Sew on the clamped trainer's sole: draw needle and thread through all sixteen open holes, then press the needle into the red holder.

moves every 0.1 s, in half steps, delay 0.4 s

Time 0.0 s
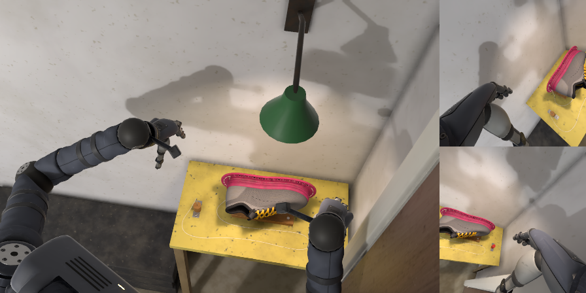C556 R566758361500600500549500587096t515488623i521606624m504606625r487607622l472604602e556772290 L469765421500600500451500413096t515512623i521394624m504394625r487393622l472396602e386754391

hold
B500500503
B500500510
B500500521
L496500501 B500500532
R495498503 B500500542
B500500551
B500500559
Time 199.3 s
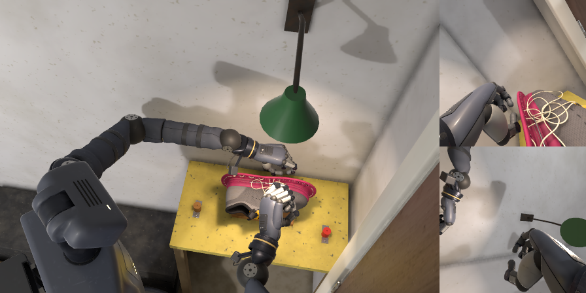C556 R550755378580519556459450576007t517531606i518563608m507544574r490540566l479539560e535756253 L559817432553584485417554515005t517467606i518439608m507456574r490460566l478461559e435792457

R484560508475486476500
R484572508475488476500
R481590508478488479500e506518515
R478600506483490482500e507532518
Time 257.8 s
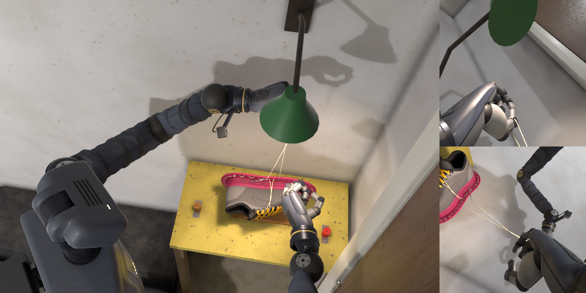C556 R561750383564512576423500564007t517531606i518563608m507544574r490540566l479539560e533737254 L555717414585550485451587509000t517458607i519449608m507455563r490457556l478458551e459777449

hold
hold
hold
hold
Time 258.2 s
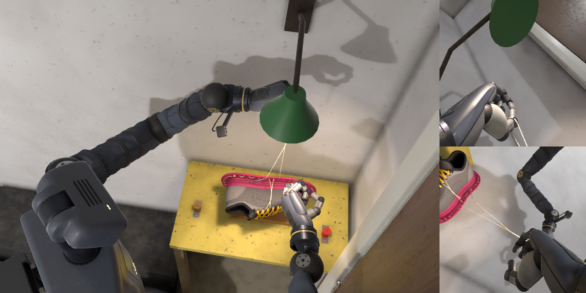C556 R561750383564512576423500564007t517531606i518563608m507544574r490540566l479539560e533737254 L555717414585550485451587509000t517458607i519449608m507455563r490457556l478458551e459777449

hold
hold
hold
hold
hold
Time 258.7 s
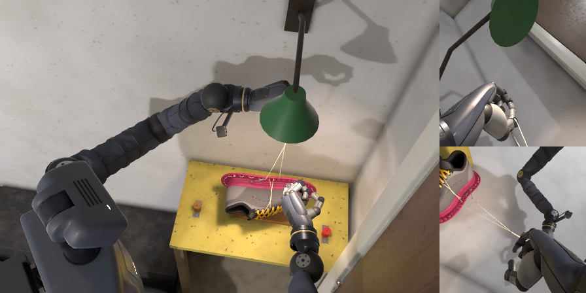C556 R561750383564512576423500564007t517531606i518563608m507544574r490540566l479539560e533737254 L555717414585550485451587509000t517458607i519449608m507455563r490457556l478458551e459777449

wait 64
R491512508501502506500
R484528518504506511500
R474546531505508516500 L500500500
R467560540508510523500
R462568547508512529500
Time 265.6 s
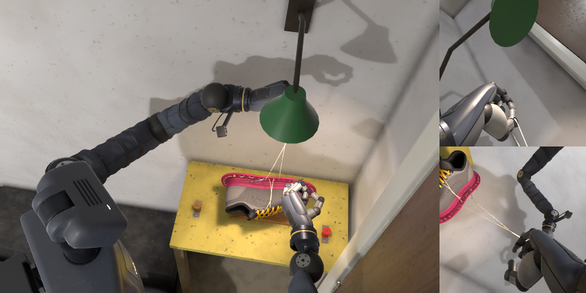C556 R560751383564513576424499565007t517531606i518563608m507544574r490540566l479539560e534737254 L555717414585550485451587509000t517458607i519449608m507455563r490457556l478458551e459777449

R458574549508514529500
R457574550508514529500
R457576550508514529500e517576563
R457576550510514530500e512576564
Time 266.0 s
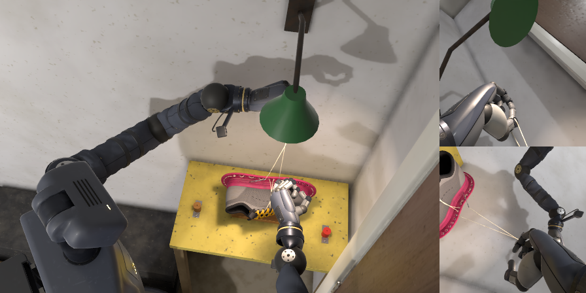C556 R553765393567522571432480570007t517531606i518563608m507544574r490540566l479539560e539747261 L555717414585550485451587509000t517458607i519449608m507455563r490457556l478458551e459777449

R457574550510514530500e504582568
R457576550507514530500
R458576549508514529500
R464572548510514527500
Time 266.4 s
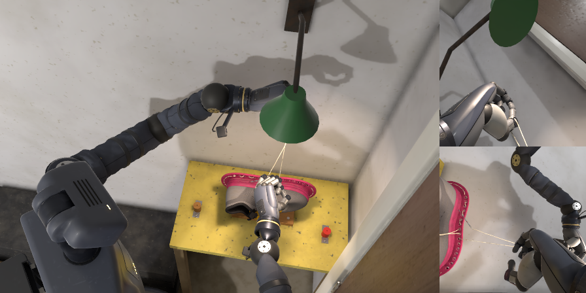C556 R545780402568532566444464575007t517531606i518563608m507544574r490540566l479539560e543763274 L555717414585550485451587509000t517458607i519449608m507455563r490457556l478458551e459777449

R475566546508512523500
R496556542504508515500
R514544535501504508500e486530532
R520530527e493514520
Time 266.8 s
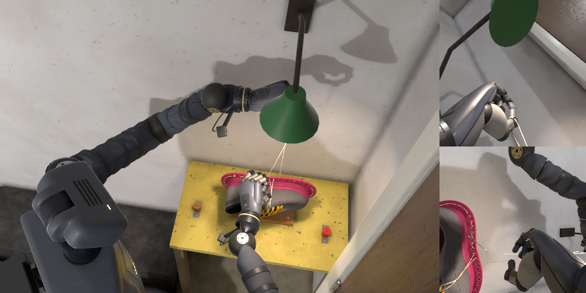C556 R536797413567543561462449577007t517531606i518563608m507544574r490540566l479539560e540783289 L555717414585550485451587509000t517458607i519449608m507455563r490457556l478458551e459777449

R517520518e496508512
R513514512e497506508
R511510508e496506505
R508504506e498504503
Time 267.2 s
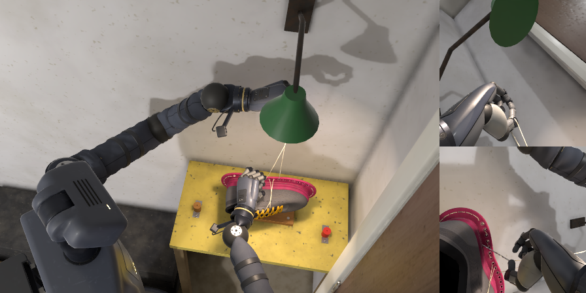C556 R538807421565547559470445578007t517531606i518563608m507544574r490540566l479539560e537791296 L555717414585550485451587509000t517458607i519449608m507455563r490457556l478458551e459777449

Re499502502
hold
hold
hold
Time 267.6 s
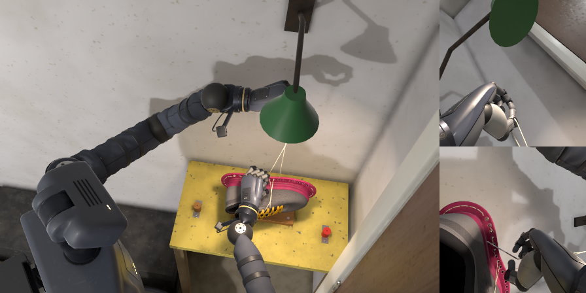C556 R540810423565547559470445577007t517531606i518563608m507544574r490540566l479539560e536792298 L555717414585550485451587509000t517458607i519449608m507455563r490457556l478458551e459777449

hold
hold
hold
hold
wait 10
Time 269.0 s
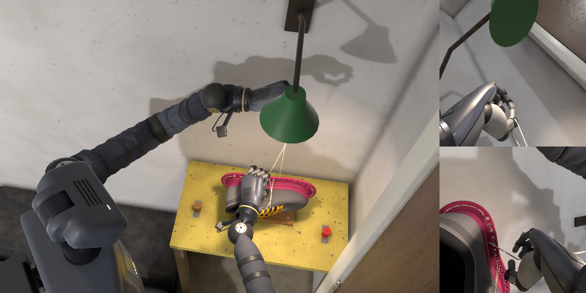C556 R540809423565547559470445577007t517531606i518563608m507544574r490540566l479539560e536792298 L555717414585550485451587509000t517458607i519449608m507455563r490457556l478458551e459777449

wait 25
Ri500499500
Rt500504500i500495500
R497498500
Rt500504500i500495500
Ri500495500
R500500500i501495500
Rt500502500i501495500
Rt500502500i500496500
Rt500503500i500497500
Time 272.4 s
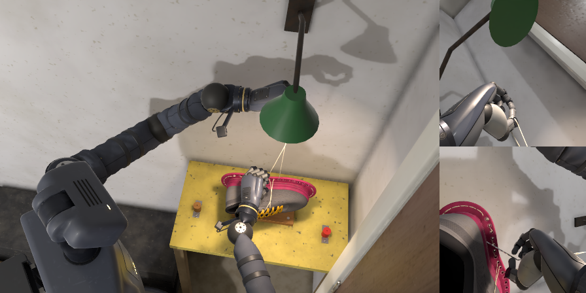C556 R540809423565547559470445577000t517536607i518557608m507544574r490540566l479539560e536792298 L555717414585550485451587509000t517458607i519449608m507455563r490457556l478458551e459777449

Rt500504500
Rt500500499
Rt501501498i501497498m500500499l500500499
Rt501504497i501494496m500500497r500500497l500500498
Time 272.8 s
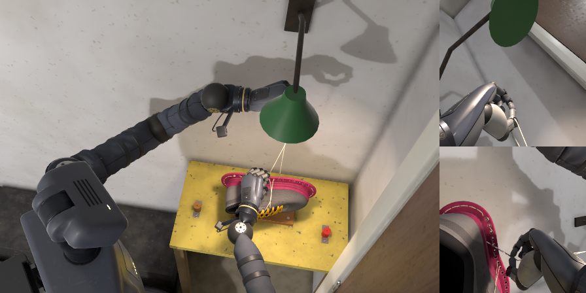C556 R540809423565547559470445577000t517538607i519552608m507544574r490540566l479539560e536792298 L555717414585550485451587509000t517458607i519449608m507455563r490457556l478458551e459777449

Rl501500497
Rt500506498m500500497r500500497
Ri501495497m500500497r500500497l501501497
Rm500500497r500500497
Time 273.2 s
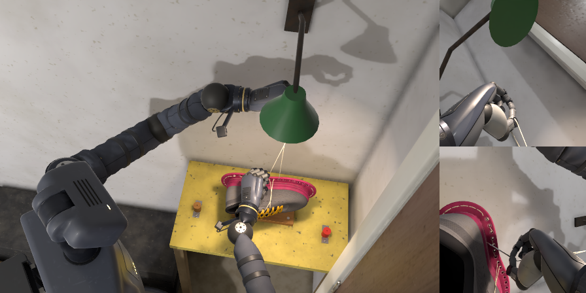C556 R540809423565547559470445577000t518538606i519551608m507544573r490540565l479539559e536792298 L555717414585550485451587509000t517458607i519449608m507455563r490457556l478458551e459777449

Rm500500497r500500497l500500498
Rm500500497r500500497l500500498
hold
Rm500500497r500501498l500501498
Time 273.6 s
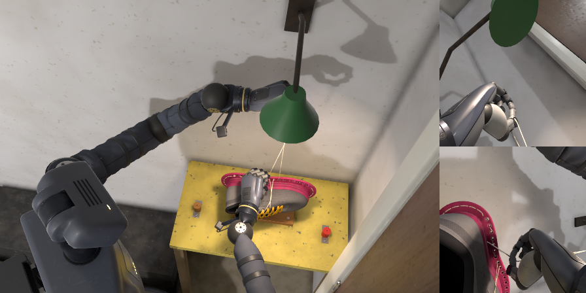C556 R540809423565547559470445577000t518539606i519551608m507544569r490540561l479540555e536792298 L555717414585550485451587509000t517458607i519449608m507455563r490457556l478458551e459777449

hold
hold
Rm500501498r499501499l500501499
hold
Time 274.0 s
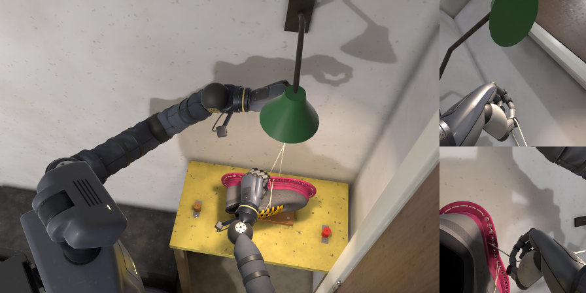C556 R540809423565547559470445577000t518539606i519551608m507544565r491541558l479540552e536792298 L555717414585550485451587509000t517458607i519449608m507455563r490457556l478458551e459777449

hold
Rr500501499
hold
hold
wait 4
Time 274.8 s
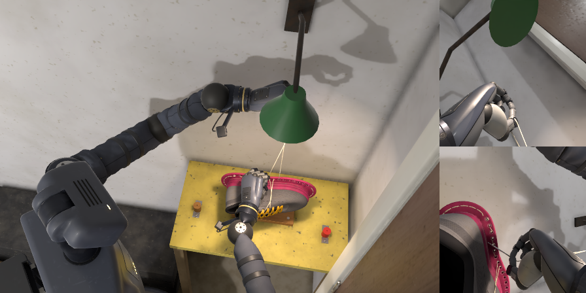C556 R540809423565547559470445577000t518539606i519551608m507545563r490542556l478541551e536792298 L555717414585550485451587509000t517458607i519449608m507455563r490457556l478458551e459777449

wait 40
Rt500506496r500501500
hold
hold
hold
hold
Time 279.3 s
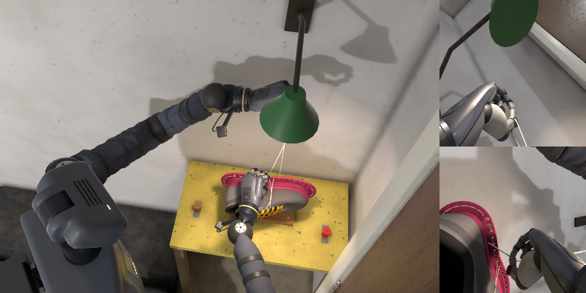C556 R540809423565547559470445577000t518539606i519551608m507545563r490543556l478541551e536792298 L555717414585550485451587509000t517458607i519449608m507455563r490457556l478458551e459777449

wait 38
R500498500t500507495i501494496
R500496497t501511493i502490494
R502488484t501512492i502489493
R504478468502500501500
R506466449504502505500e512478454
R507458435506506512500e510476440
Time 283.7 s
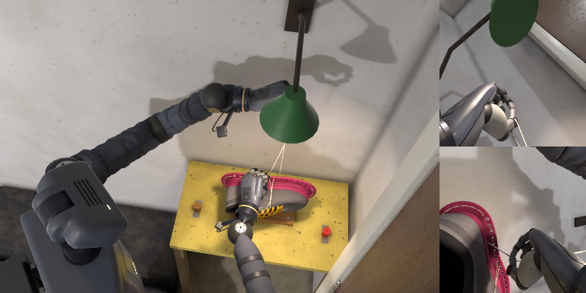C556 R540809423565547559470445577000t518539606i519551608m507545563r490543556l478541551e536792298 L555717414585550485451587509000t517458607i519449608m507455563r490457556l478458551e459777449

R507458430510512520500e503486437
R506460429514516525500e496494439
R506462429514516528500
R506460432514516528500
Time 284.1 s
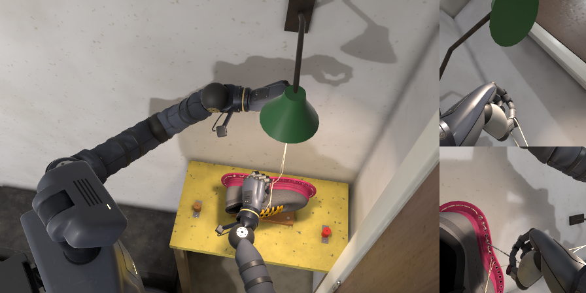C556 R541804415565548559472442577000t518539606i520551608m507545563r490543556l478541551e538788288 L555717414585550485451587509000t517458607i519449608m507455563r490457556l478458551e459777449

R508456436516516529500
R509450442516516529500
R511442448516514529500e498474459
R514434455518514529500e501468466
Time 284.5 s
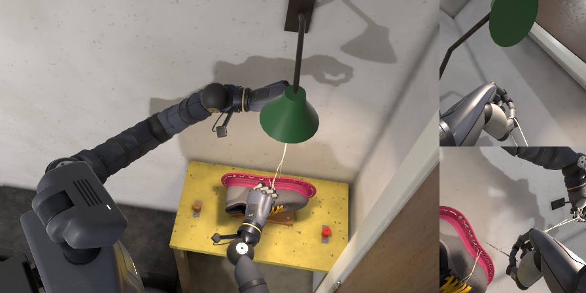C556 R542795399561554557493432573000t518539606i520551608m507545563r490543556l478541551e537787274 L555717414585550485451587509000t517458607i519449608m507455563r490457556l478458551e459777449

R516430462518512529500
R517424468518512529500
R519420472518512529500
R519416474520512527500
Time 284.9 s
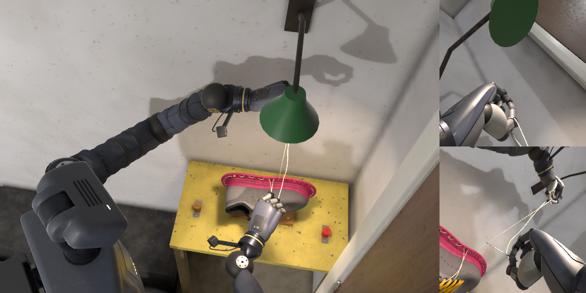C556 R545782386554561558520424561000t518539606i520551608m507545563r490543556l478541551e536782265 L555717414585550485451587509000t517458607i519449608m507455563r490457556l478458551e459777449

R518416476521512528500e508464493
R515416476521512528500e508462499 L500502500499500502500
R512418477520510527500e507464498 L498508496502500511500
R511420476520508527500 L498518493504500521500
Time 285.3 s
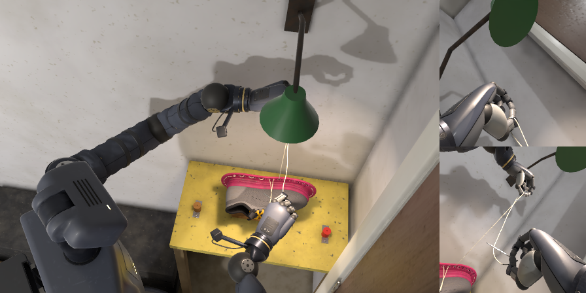C556 R548767380547563562539422550000t518539606i520551608m507545563r490543556l478541551e537775262 L555717414585550485451587509000t517458607i519449608m507455563r490457556l478458551e459777449

R508422473521508528500 L498524493505500526500
R502426474521508528500 L499528492504500531500
R499428474521508528500 L499530492506500532500
R496430475521506528500 L497530490506500532500
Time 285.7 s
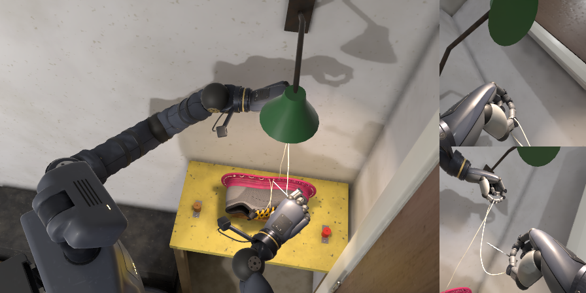C556 R551746375537562569561427532000t518539606i520551608m507545563r490543556l478541551e538767261 L554719413581557486444582510000t517458607i519449608m507455563r490457556l478458551e459775449

R495432474521506528500e503468500 L499530492506500532500
R490434473523504530500 L499530492506500532500
R488436473523504530500 L497530490504500531500
R485438474521504528500 L498530489504500531500
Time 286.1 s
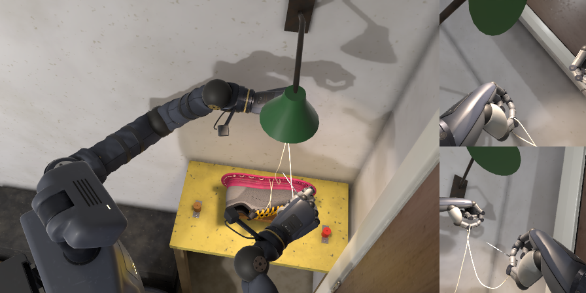C556 R551732370529558576575437519000t518539606i520551608m507545563r490543556l478541551e539762262 L554726411568572488429569513000t517458607i519449608m507455563r490457556l478458551e461768450

R485440474521502528500 L500526493504500528500
R485440474523502530500 L501520496503500522500
R483440472523504530500 L500512497503500512500
R482438474522504527500
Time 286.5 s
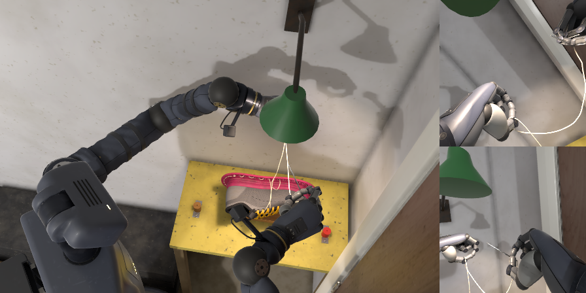C556 R548716363519549585589455506000t518539606i520551608m507545563r490543556l478541551e540756262 L552734409547588491413547515000t517458607i519449608m507455563r490457556l478458551e464762448

R484438475522502527500
R484440475521502528500e500466510
R484444475520504527500
R485448476519504524500
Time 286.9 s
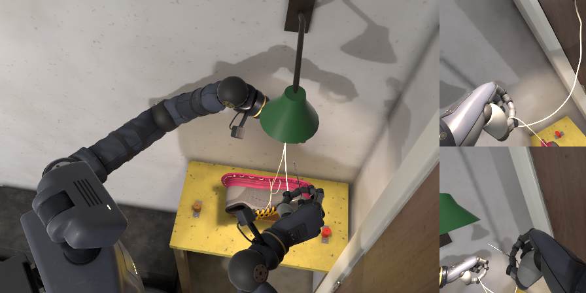C556 R545704358512538592596473499000t518539606i520551608m507545563r490543556l478541551e540750265 L552737409537593493409537516000t517458607i519449608m507455563r490457556l478458551e465759447

R489460482516502519500
R493474490510500513500
R496486495505500506500
hold
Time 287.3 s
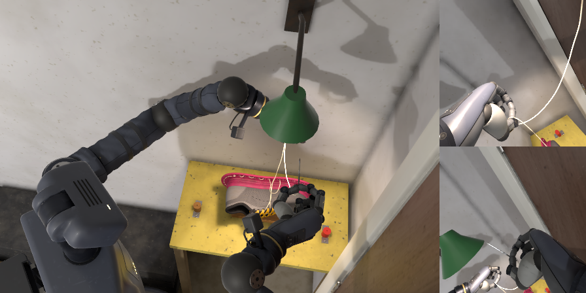C556 R541691353508525596600494494000t518539606i520551608m507545563r490543556l478541551e540743268 L552737409537593493409538516000t517458607i519449608m507455563r490457556l478458551e465759447

hold
hold
hold
hold
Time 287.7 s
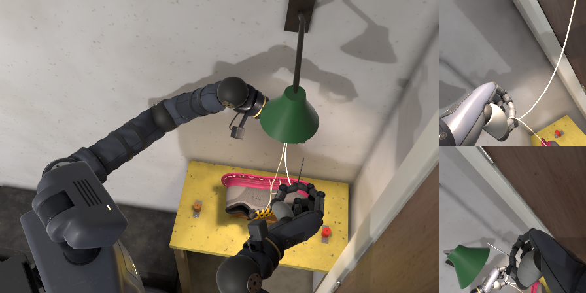C556 R540686351506519598600503493000t518539606i520551608m507545563r490543556l478541551e540741269 L552737409537593493409538516000t517458607i519449608m507455563r490457556l478458551e465759447

hold
hold
hold
hold
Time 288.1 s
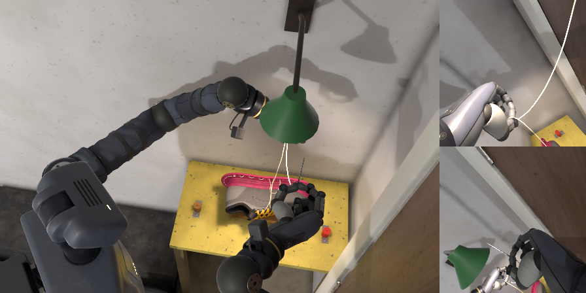C556 R540686351506519598600503493000t518539606i520551608m507545563r490543556l478541551e540741269 L552737409537593493409538516000t517458607i519449608m507455563r490457556l478458551e465759447

hold
hold
hold
hold
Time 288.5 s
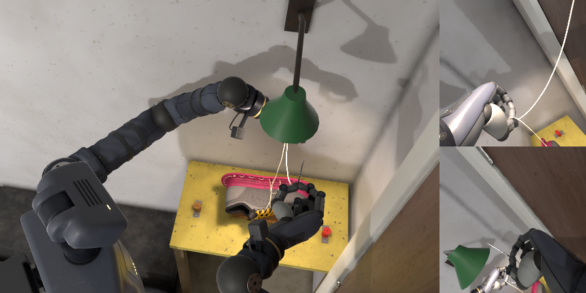C556 R540686351506519598600503493000t518539606i520551608m507545563r490543556l478541551e540741269 L552737409537593493409538516000t517458607i519449608m507455563r490457556l478458551e465759447

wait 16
Lt502488493i502512492
Lt500499500i500500499m500501503r500502502l501501502
Lt497517506i497480505m500501506r500501504l501502505
Lt498527506i496470506m499501510r500502509l501503506
Lt499527505l500501506
Rt501513492i501490494 Li498485501m500500505
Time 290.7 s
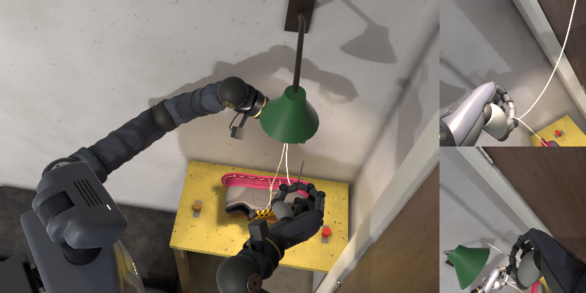C556 R540686351506519598600503493000t518539606i520551608m507545563r490543556l478541551e540741269 L552737409537593493409538516000t517459607i520449608m507455563r490457556l478459551e465759447

Lt499507500r500500502l500500502
Lm500500501
hold
Lt501500500
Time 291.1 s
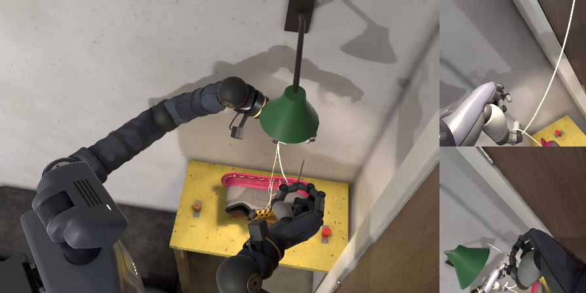C556 R540686351506519598600503493000t518539606i520551608m507545563r490543556l478541551e540741269 L552737409537593493409538516034t515487614i515419614m506456573r490459565l478461558e465759447

hold
hold
L498498499500500503500
L494494501501500508500
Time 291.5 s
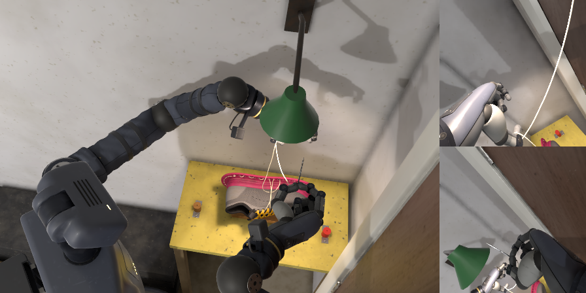C556 R540686351506519598600503493000t518539607i520551608m507545563r490543556l478541551e540741269 L552737409537593493409538516037t515489614i515417614m506456574r490459566l478461559e465759447

L492490501502500514500
L490488500502500517500
L490488500504500515500
L489488502504500515500
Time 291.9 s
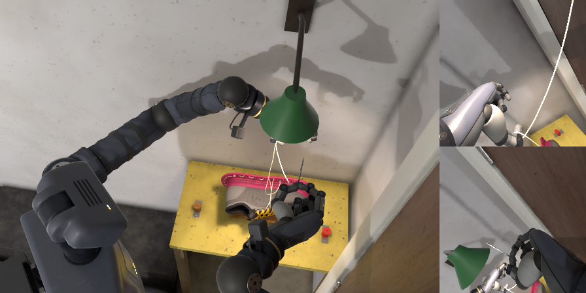C556 R540686351506519598600503493000t518539607i520551608m507545563r490543556l478541551e540741269 L552737409534594493408535516037t515489614i515417614m506456574r490459566l478461559e466758446

L489488504502500517500
L489488502502500517500
L492490501502500514500
hold
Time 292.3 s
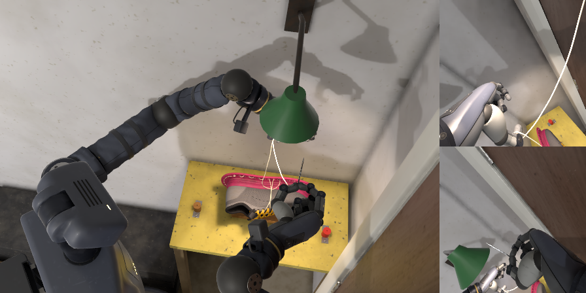C556 R540686351506519598600503493000t518539607i520551608m507545563r490543556l478541551e540741269 L549734409521598496404522517037t515489614i515417614m506456574r490459566l478461559e468751444

hold
hold
hold
hold
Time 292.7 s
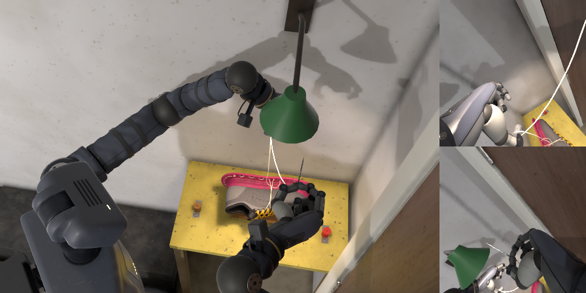C556 R540686351506519598600503493000t518539607i520551608m507545563r490543556l478541551e540741269 L547733409513599497402514517037t515489614i515417614m506456574r490459566l478461559e469746442

L498500499
hold
hold
hold
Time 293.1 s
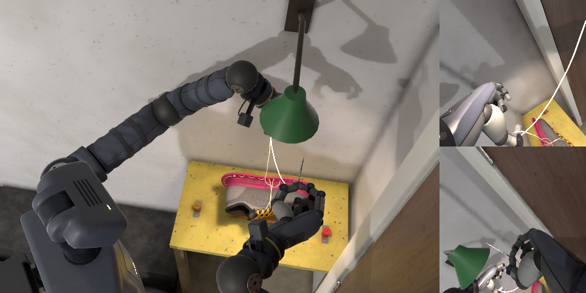C556 R540686351506519598600503493000t518539607i520551608m507545563r490543556l478541551e540741269 L547733409514599497402514517037t515489614i515417614m506456574r490459566l478461559e469746442

hold
hold
hold
hold
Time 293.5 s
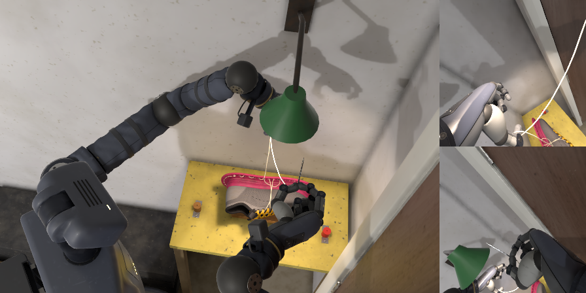C556 R540686351506519598600503493000t518539607i520551608m507545563r490543556l478541551e540741269 L547733409514599497402514517037t515489614i515417614m506456574r490459566l478461559e469746442

hold
hold
hold
Rt502513491
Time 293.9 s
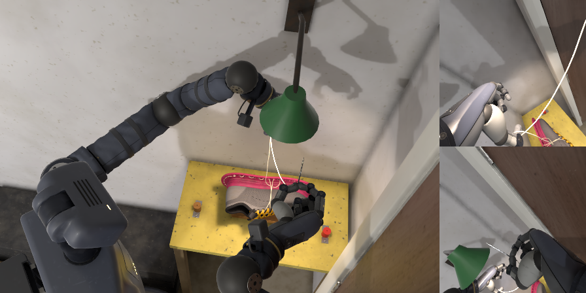C556 R540686351506519598600503493000t518539607i520551608m507545563r490543556l478541551e540741269 L547733409514599497402514517037t515489614i515417614m506456574r490459566l478461559e469746442

hold
hold
hold
hold
